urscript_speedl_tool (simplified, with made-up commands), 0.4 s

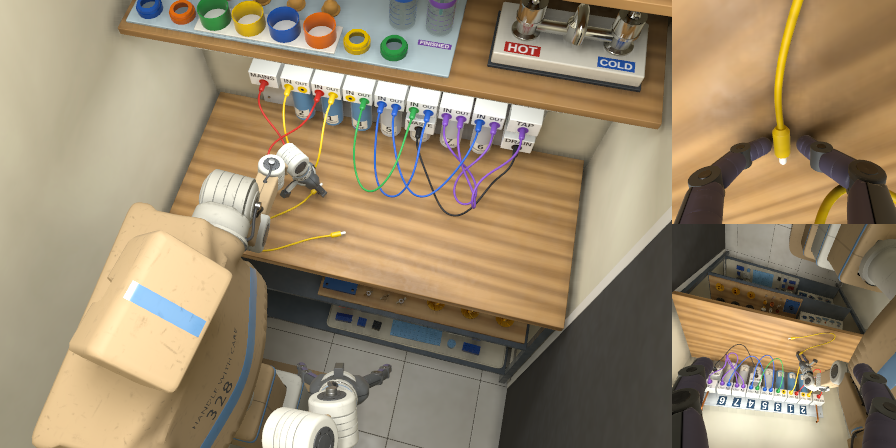R -50 1085 240, 2 87 48, -100 0 3, 126, tips 0 -74 146, 0 74 147. L -154 1605 887, 17 97 18, -73 0 69, 22, tips 0 20 146, 0 -19 146. Base. Camera 1622, -5 90 43, 100 6 0

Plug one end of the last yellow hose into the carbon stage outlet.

right: speedl(in_tool([0.000, 0.000, 0.000, 0.00, 0.00, 0.00]), a=5)
right: rq_move(0)
right: set_thumb([0.000, 0.000, 0.000])
right: set_index([0.000, 0.000, 0.000])
left: speedl(in_tool([0.001, -0.001, 0.000, 0.00, 0.00, 0.00]), a=5)
left: rq_move(225)
left: set_thumb([0.000, -0.012, -0.001])
left: set_index([0.000, 0.011, 0.000])
set_base([0.000, 0.000, 0.000])
